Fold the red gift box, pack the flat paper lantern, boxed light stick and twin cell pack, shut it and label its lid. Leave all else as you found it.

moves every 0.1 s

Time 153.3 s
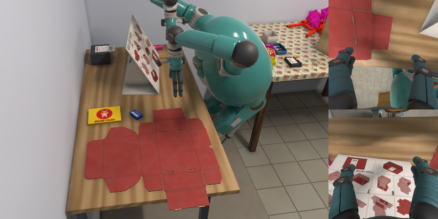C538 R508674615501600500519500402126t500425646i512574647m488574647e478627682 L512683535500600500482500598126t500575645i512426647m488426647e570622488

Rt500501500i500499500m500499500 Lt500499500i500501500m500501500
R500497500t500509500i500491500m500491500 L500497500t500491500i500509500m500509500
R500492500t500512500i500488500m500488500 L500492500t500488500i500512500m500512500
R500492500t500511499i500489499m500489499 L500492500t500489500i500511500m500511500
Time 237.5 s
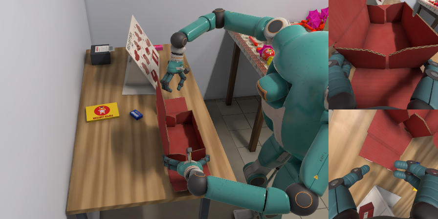C538 R511698545492596474426477437048t500464636i512529631m488529631e568639613 L518715455486543589599504514126t500593633i512421642m488425645e599683384

R499507519496516493500t500507496i500499500m500499500
R500509517498516493500t500498504i500497499m500497499
R501513513498516493500t500494504i500499500m500499500
R501516509499516492500t500501497
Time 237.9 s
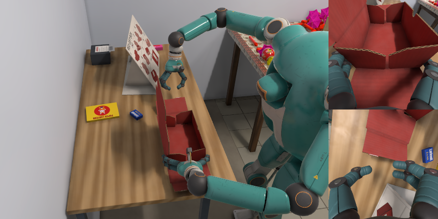C538 R511702552495596471411483458043t500466634i512526630m488526630e571640615 L518715455486543589599504514126t500593633i512421642m488425645e599683384

R501518507500515492500
R501519505501514493500t500504496
R501519503502511495500t500503499 Lt500487507i500513505m500514505
R501519502503508497500
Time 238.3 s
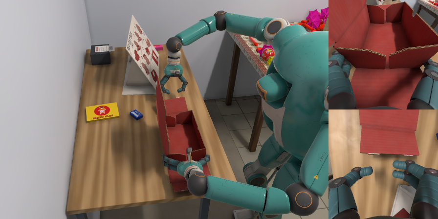C538 R511710554500596473403493477039t500470629i512527630m488527630e570643614 L518715455486543589599504514126t500593633i512421642m488424645e599683384

R501520500504504499500
R501521499505502500500
R500520499505501501500
R500519498505500501500
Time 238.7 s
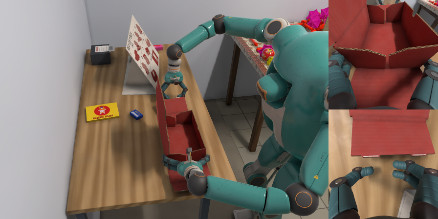C538 R511719554499598479402496482038t500472630i512527630m488527630e569647612 L518715455486543589599504514126t500593633i512422642m488424645e599683384

R500512499
hold
Li500514506
hold
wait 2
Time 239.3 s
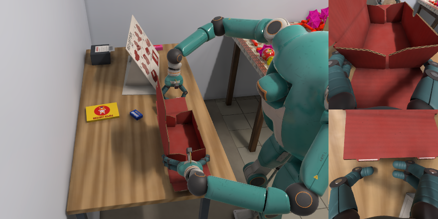C538 R511722554499598482402495481038t500472630i512527630m488527630e568649611 L518715455486543589599504514126t500593633i512421642m488425645e599683383

R500499500
Li500515505m500513504
R500499500
hold
hold
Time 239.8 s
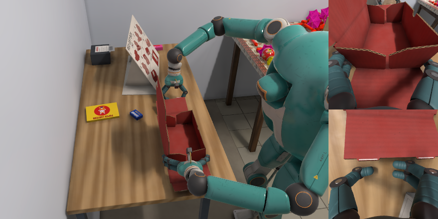C538 R512722554499598482402495481038t500472630i512527630m488527630e568649611 L518715455486543589599504514126t500593633i512423642m488425645e599683384

R501502492
R502503484
R503502478e491502491
R504501474
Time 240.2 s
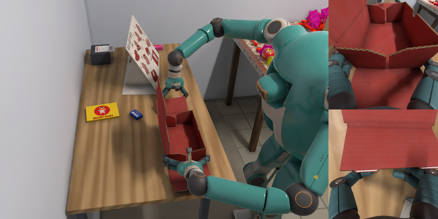C538 R512722548499598482402496482038t500472630i512527630m488527630e566650609 L518715455486543589599504514126t500593633i512423642m488425645e599683384

R504500475
R503500479
R501500485 Lt500487507m500511504
R502500490
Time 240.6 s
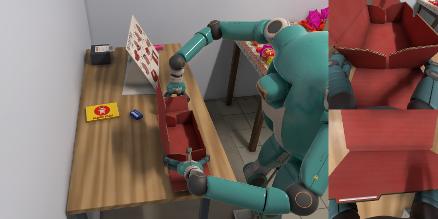C538 R514722539499598482402496482038t500472630i512527630m488527630e563652605 L518715455486543589599504514126t500593633i512423642m488425645e599683384

R501500494
R500499495
R501496496496500499500
R501491496493499499500
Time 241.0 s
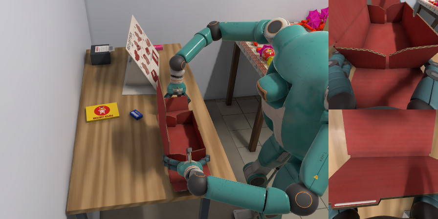C538 R514721537500598479402496482038t500472629i512527630m488527630e563652605 L518715455486543589599504513126t500593633i512423642m488425645e599683384

R500487495491499499500
R500485493491499499500i500501500
R501484492491497500500
R501485491490493503500 Lt500487508m500510504
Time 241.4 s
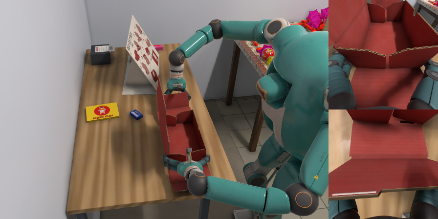C538 R515715534501594466402494480038t500472630i512527630m488527630e565651607 L518715455486543589599504513126t500593633i512423642m488425645e599683383

R499486490489484508500
R497486488487474514500
R494486485487466522500 Lt500478512i500521508m500517505
R492486482489461529500
